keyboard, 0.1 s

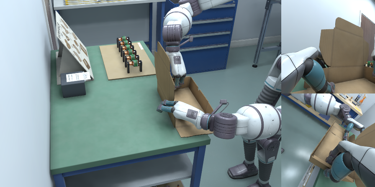R 170 739 1218, -8 97 25, 18 26 -95, 4, tips 21 43 152, 32 68 154, 8 68 154. L 122 736 987, -46 55 70, 83 54 13, 56, tips 22 -20 153, 33 -96 155, 9 -97 155. Base. Camera 1656, 0 55 84, 100 0 0

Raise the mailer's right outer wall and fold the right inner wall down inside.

R> x4 L> z18 thumb 0 -2 0
